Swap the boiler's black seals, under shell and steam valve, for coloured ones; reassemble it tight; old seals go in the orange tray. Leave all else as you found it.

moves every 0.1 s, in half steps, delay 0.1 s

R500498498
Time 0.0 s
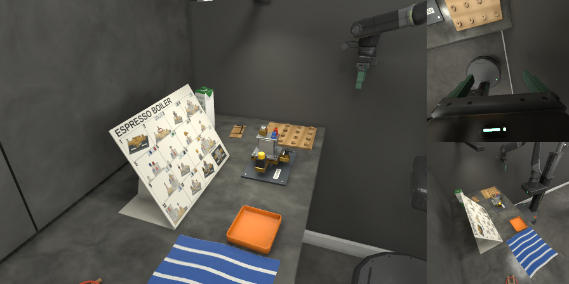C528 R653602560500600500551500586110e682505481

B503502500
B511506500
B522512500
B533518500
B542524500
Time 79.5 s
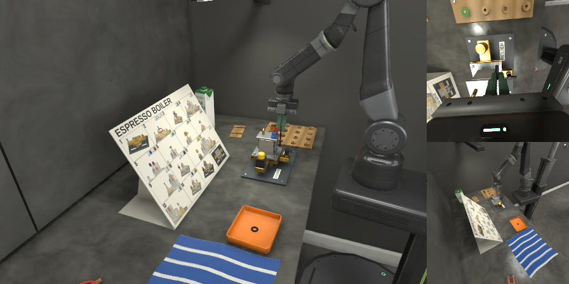C528 R560633518499600499596501471004e604506474

R500502500502388500500
R502502500502388500500
R502502500502388500500
R500502500500388500500
R500502500500390500500
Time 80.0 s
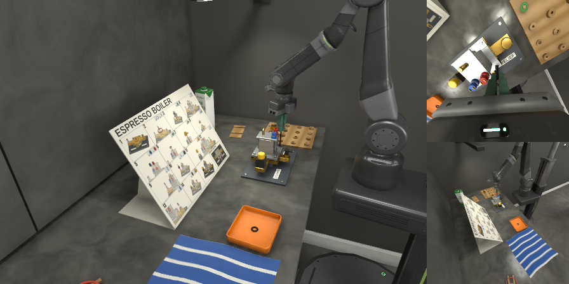C528 R560633517500600499575501566004e604506474

R500502500502390500500
R502502500502388500500
R501500498502396500500
R502494500500434500500
R502488500500482500500
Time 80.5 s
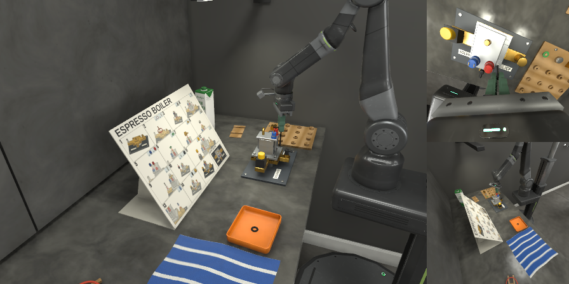C528 R560633517500600500490500599004e604506474

R500488500500540500500
R500494500502584500500
R502500500500604500500
R502500500498608500500
R502500500498610500500
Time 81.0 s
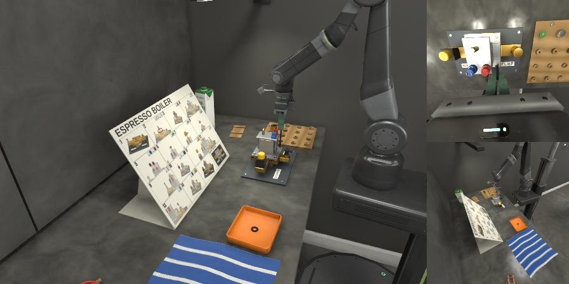C528 R560632517500600500544500590004e605505473

R502498500500610500500
R502498500500610500500
R502500500500610500500
R502500500500610500500
R502500500500608500500
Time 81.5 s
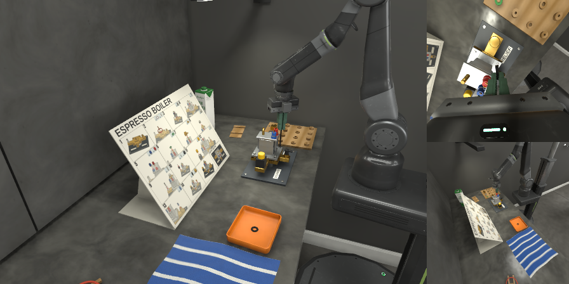C528 R560632518500600499600500499004e605505474

R502498500500608500500
R502498500500610500500
R502500500500610500500
R502500500500610500500
R501500498500610500500
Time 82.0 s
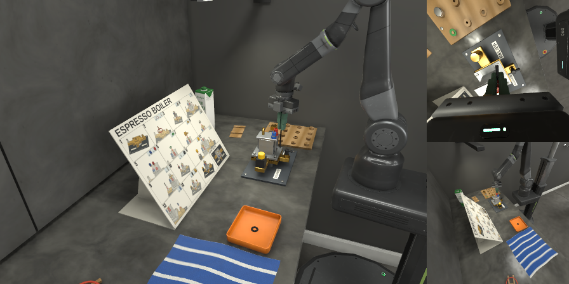C528 R560632518500600499561500421004e605505473

R500500498500602500500
R500504498500564500500
R500506500500524500500
R502508500
R502506500
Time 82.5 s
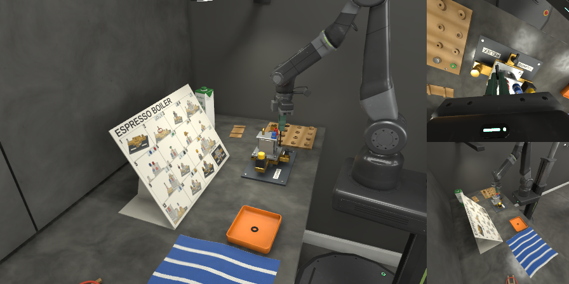C528 R560633517499600500507500400004e604505474

hold
hold
R500502500502456500500
R500502500502410500500
R500502500500392500500
